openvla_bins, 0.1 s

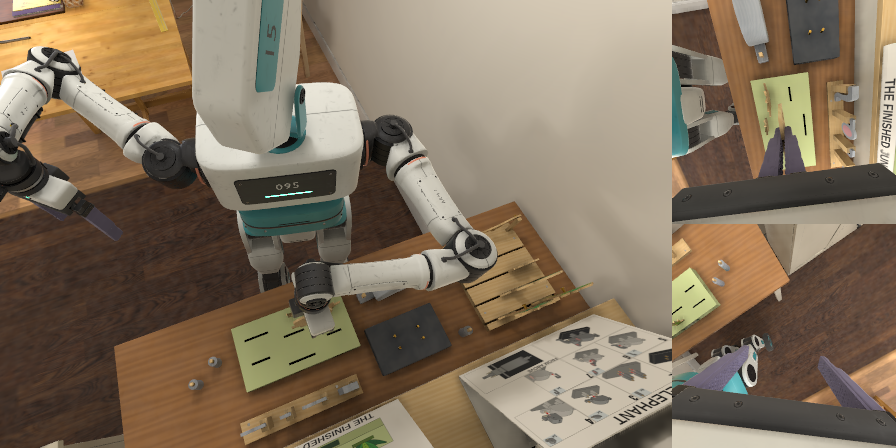R -539 -1 752, -3 44 90, -94 -31 12, 128. L -59 222 821, -8 46 88, 37 84 -41, 5. Base. Camera 1008, 3 -44 -90

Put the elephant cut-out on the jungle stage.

128 128 128 128 128 128 255 117 130 127 128 127 128 2 128 128 128
